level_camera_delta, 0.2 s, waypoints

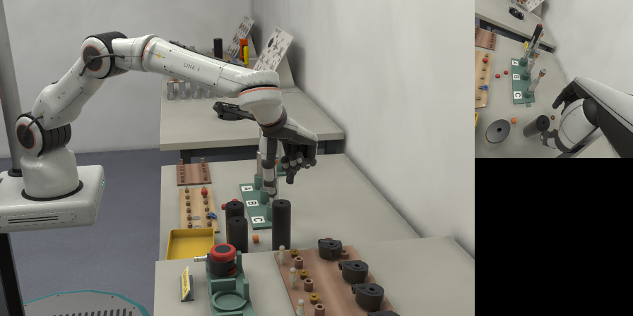R 94 515 1195, 0 100 0, 56 0 83, 40, tips 22 24 177, 22 109 178, 9 61 106, -14 57 94, -31 56 85. Base. Camera 701, -1 35 94, 100 3 0

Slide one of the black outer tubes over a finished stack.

R500507499500500500501t500500500i500500499m500500500r500500500l500500500
